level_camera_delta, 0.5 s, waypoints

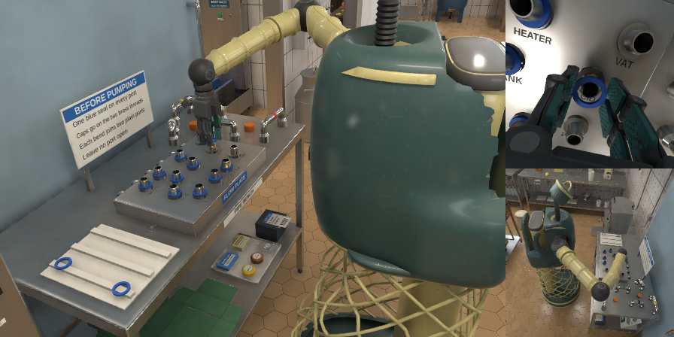R -186 652 1310, 0 100 0, 46 0 89, 38. Base. Camera 750, -3 51 86, 100 6 0

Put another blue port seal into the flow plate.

R500527501500501500510 B500500500
